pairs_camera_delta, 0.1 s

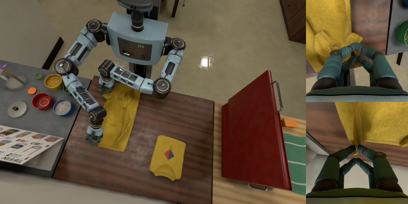R -356 233 880, -31 78 55, 95 27 16, 0, tips 18 -8 132, 19 7 132, -19 3 131, -19 -7 132. L -303 -83 954, -28 43 86, -92 -39 -10, 0, tips 19 4 131, 19 -5 133, -19 -9 132, -19 8 133. Base. Camera 1783, 10 -38 -92

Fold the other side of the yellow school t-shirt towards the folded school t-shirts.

R: position x=+6 y=+0 z=-1 rotation rx=+0.0 ry=-0.7 rz=+0.3 thumb thumb_x=+0 thumb_y=+28 thumb_z=-18 index index_x=+0 index_y=-39 index_z=-30 middle middle_x=+0 middle_y=-36 middle_z=-30 ring ring_x=+0 ring_y=+37 ring_z=-28 | L: position x=+19 y=+4 z=-1 rotation rx=+1.4 ry=-0.6 rz=-6.6 thumb thumb_x=+0 thumb_y=-27 thumb_z=-18 index index_x=+0 index_y=+41 index_z=-33 middle middle_x=+0 middle_y=+40 middle_z=-30 ring ring_x=+0 ring_y=-40 ring_z=-31
